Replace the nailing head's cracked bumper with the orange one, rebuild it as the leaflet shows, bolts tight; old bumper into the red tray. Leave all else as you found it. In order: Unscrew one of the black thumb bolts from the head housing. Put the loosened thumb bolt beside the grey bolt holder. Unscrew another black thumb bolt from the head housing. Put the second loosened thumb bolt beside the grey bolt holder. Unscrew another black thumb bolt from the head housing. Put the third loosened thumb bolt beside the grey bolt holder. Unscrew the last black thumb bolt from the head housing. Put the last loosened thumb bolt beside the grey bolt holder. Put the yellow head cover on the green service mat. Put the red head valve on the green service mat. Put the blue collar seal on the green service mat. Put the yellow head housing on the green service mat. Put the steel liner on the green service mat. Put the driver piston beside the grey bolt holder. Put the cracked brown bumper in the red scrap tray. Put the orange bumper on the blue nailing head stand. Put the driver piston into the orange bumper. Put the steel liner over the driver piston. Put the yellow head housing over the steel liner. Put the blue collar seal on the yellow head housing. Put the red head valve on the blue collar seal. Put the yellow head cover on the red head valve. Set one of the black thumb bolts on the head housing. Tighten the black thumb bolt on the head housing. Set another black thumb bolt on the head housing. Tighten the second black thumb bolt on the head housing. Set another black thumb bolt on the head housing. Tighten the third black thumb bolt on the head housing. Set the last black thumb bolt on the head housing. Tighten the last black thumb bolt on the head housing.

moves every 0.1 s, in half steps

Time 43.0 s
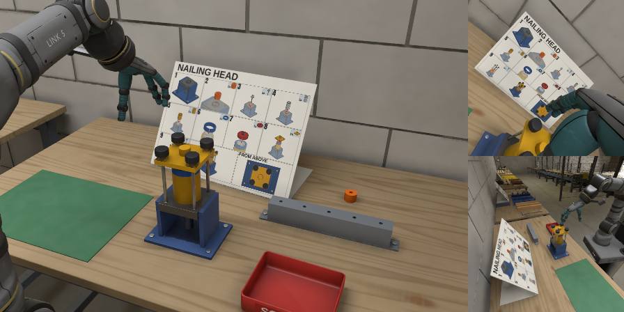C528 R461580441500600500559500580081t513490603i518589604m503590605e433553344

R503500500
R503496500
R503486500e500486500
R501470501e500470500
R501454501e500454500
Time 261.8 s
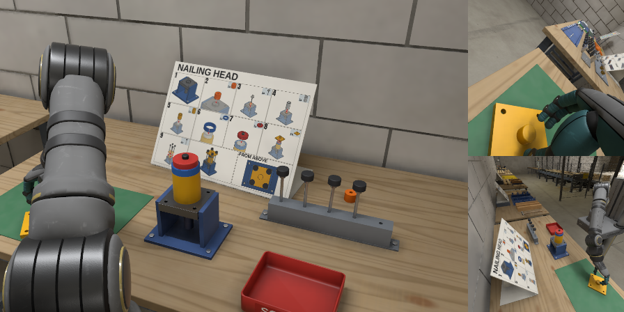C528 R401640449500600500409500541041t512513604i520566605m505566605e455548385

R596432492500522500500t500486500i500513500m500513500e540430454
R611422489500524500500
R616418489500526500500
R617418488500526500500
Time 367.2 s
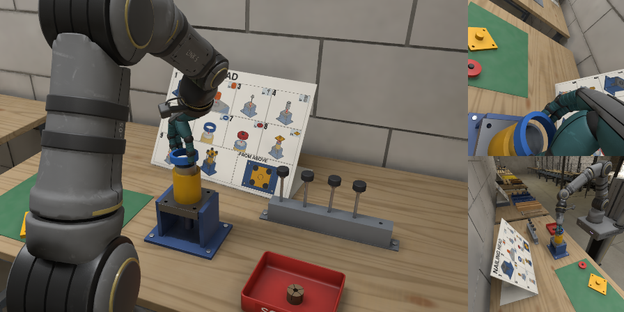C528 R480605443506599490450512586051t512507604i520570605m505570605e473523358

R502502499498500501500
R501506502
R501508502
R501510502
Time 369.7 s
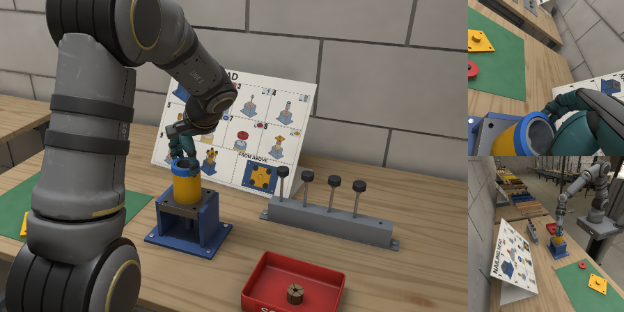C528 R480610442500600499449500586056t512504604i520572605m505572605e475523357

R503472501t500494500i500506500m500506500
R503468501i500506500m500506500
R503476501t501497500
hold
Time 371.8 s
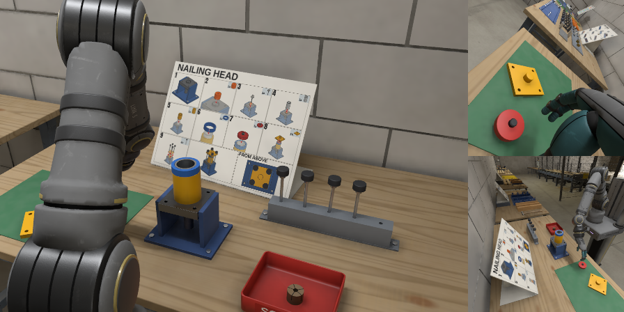C528 R435633439500600500419500559064t513501604i520578605m505578605e470531372

R448564497502486499500e490540544
R471536499
hold
hold
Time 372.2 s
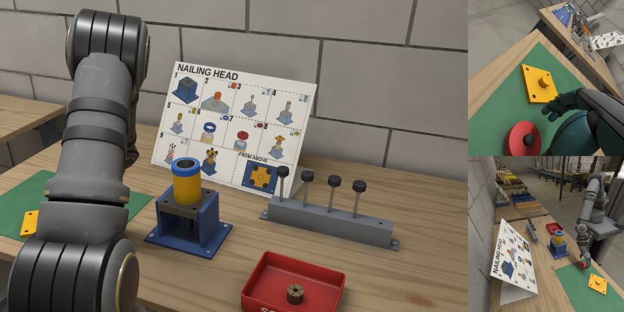C528 R427642439501600500416500554064t513501604i520578605m505578605e469537378

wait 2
R502498499
R502506499t500506500i500495500m500495500
R500520500
R501534502t500506500i500495500m500495500
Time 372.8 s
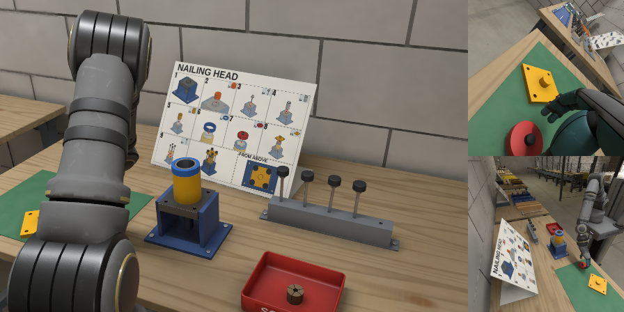C528 R428643439500600500416500554057t513505604i520574605m505574605e469537379

R501540502t500505500i500495500m500495500
R503534501t500505500i500495500m500495500
R502520499t500505500i500495500m500495500
Rt500499500i500495500m500495500
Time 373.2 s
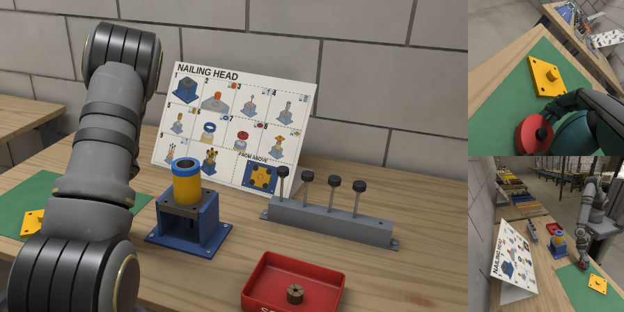C528 R427649439500600500416500554048t513509604i520569605m505569605e471541382

Rt500503500i500499500m500499500
Rt500511499i499496499m500496499
Rt501519497i499493499m500493498
Rt501521497i499491499m500491498
Rt502521497i499490499m500490498
Ri499489499
hold
R502488499
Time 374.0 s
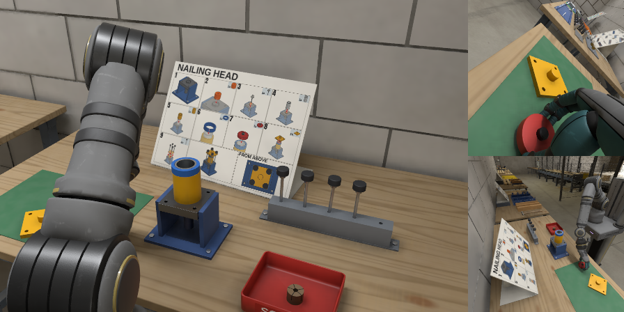C528 R427649439500600500416500554044t513511604i520568605m505568605e471542382

R503468501
R515440502500504500500
R536414501497508499500
R558398502496514498500
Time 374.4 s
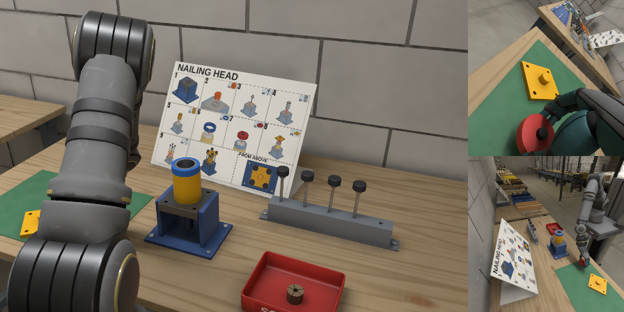C528 R430641439501600500417500556044t513511604i520568605m505568605e470536377

R574394501496518498500
R582394503497522495500
R588396504495522496500
R588396504495522496500
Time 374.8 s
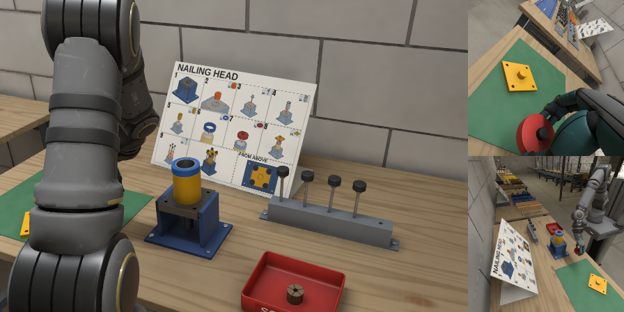C528 R443623440502600498424503565044t513511604i520568605m505568605e469526365

R589396503495522496500
R589402503495522496500
R589412503495522496500
R583432505495522496500
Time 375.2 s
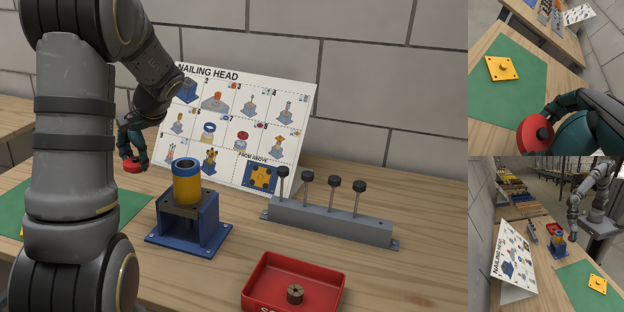C528 R458606440504600495433506574044t513511604i520568605m505568605e469522356

R570458503495518496500
R569484504495518496500
R580502504495520496500
R585510504495520496500
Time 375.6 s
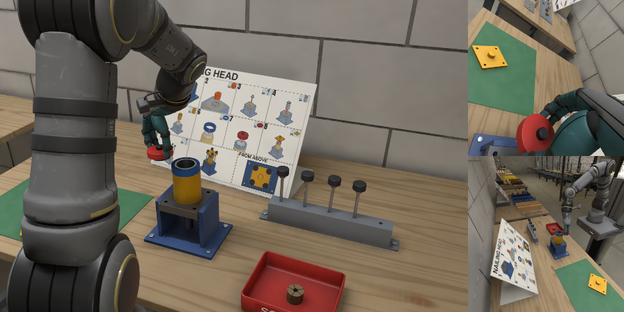C528 R470601441505600492443510581044t513511604i520568605m505568605e471521355

R575514503496518498500
R549512503499512498500
R527508502
hold
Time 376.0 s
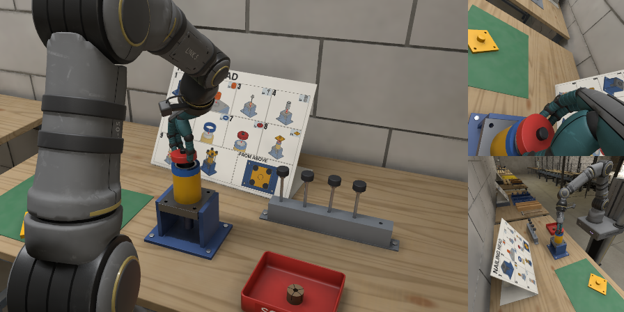C528 R480603441506599490450512586044t513511604i520568605m505568605e473522356

hold
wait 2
R500502500497500499500
R501504502
R501508502497500499500
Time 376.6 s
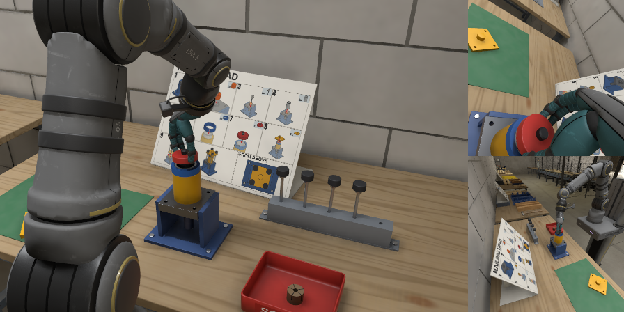C528 R481604441506599489450512586044t513511604i520568605m505568605e473522357

R501508502
R498506504
R495504508
R495504508504500502500
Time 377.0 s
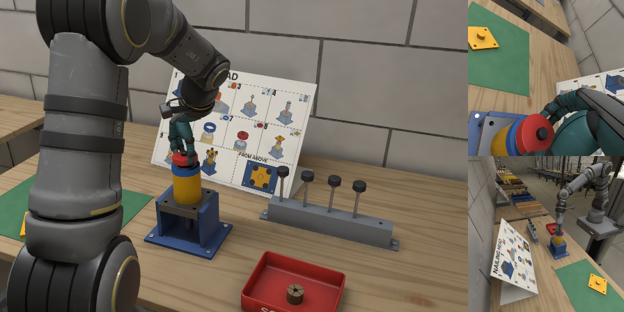C528 R480605442506599489450513586044t513511604i520568605m505568605e473523358

R499504503508500505500
R502506496513500509500
R506506491515500509500
R506508491514500508500
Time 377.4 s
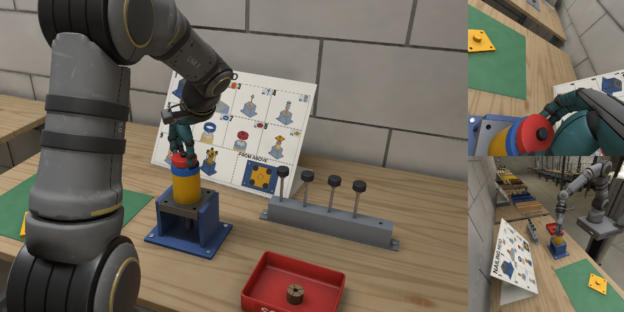C528 R480606442503600495450506586044t513511604i520567605m505568605e474522357

R506506494510500505500
hold
hold
hold
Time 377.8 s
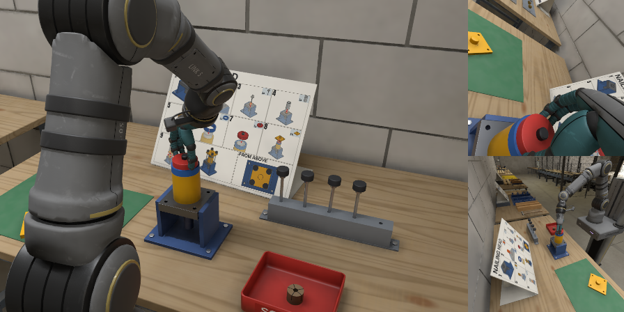C528 R481607441500600499450501586044t513511604i520568605m505568605e474522356

Rt501517498i499492500m500492499
R500502500500498500500t500506500i500497500m500497500
Rt500499500i500501500m500501500
R501500502t500499500m500501500
R503490501t500499500i500502500m500502500
R503478501t500498500i500502500m500502500
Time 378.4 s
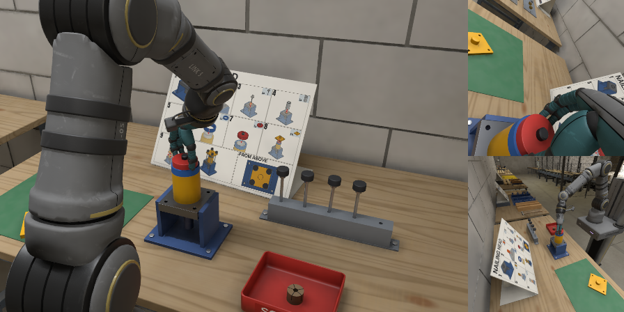C528 R480607441500600499449501586048t513508605i521569605m505569605e474522356

R502464499t500495500i500505500m500505500
R500458500t500494500i500506500m500506500
R502468499
hold
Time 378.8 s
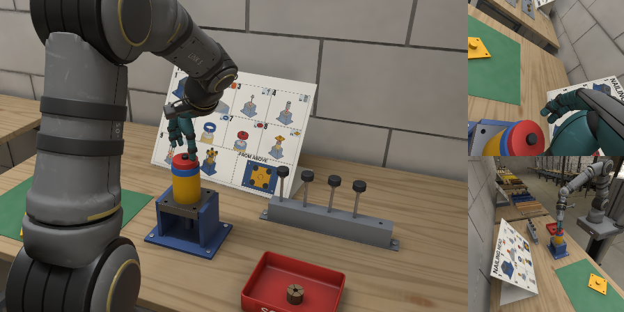C528 R480600441500600500449501586059t513503605i521575605m505575605e474521353

Ri499501500
hold
hold
R485498502500496500500t500505500i500495500m500494500
R467496504501492502500t500511500i500489500m500489500
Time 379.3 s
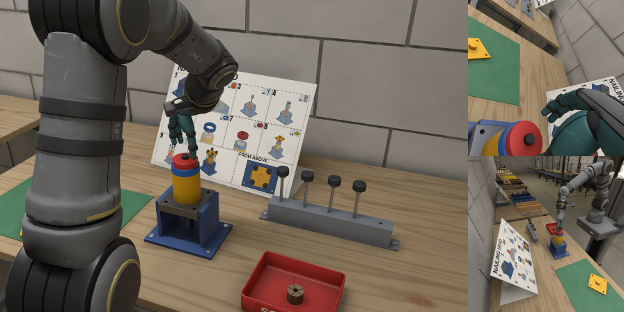C528 R480600441500600499449501586060t513503605i520575606m505575605e473521353

R433492506501484502500t500511500i500489500m500488500
R408492508501480502500t500509500i500496500m500495500
R386504510500474500500t500503500i500496500m500497500
R382520510500474500500t500503500
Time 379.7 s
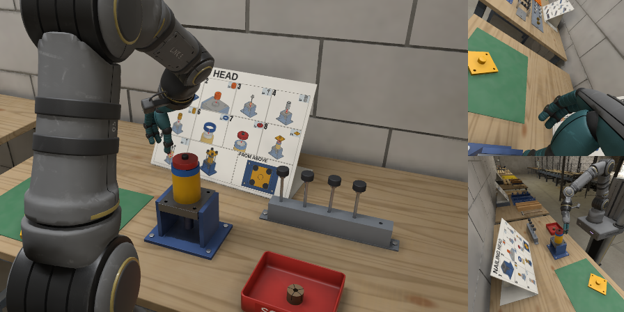C528 R466599443500600500439500580039t513514605i520566606m505565605e471521353

R384542511500474500500i500496499m500497499
R389558511500476500500t500501500i500499500m500499500e479518542
R393568510500476500500t500501500e477524550
R395572509501476502500
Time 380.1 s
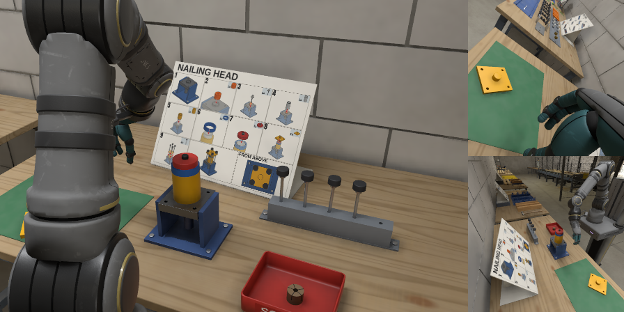C528 R446608445500600499428501570035t513515605i520563605m505563605e468523360

R395572509501476502500
R397574508501476502500
R396572511500476500500
R396574511501478502500
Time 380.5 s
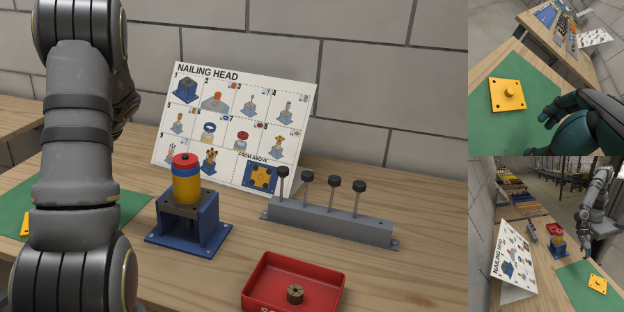C528 R428621446500600499419501558035t513515605i520563606m505563605e464530370

R398572510503478501500
R397572508503478501500
R397570508500476500500
R401568508500478500500
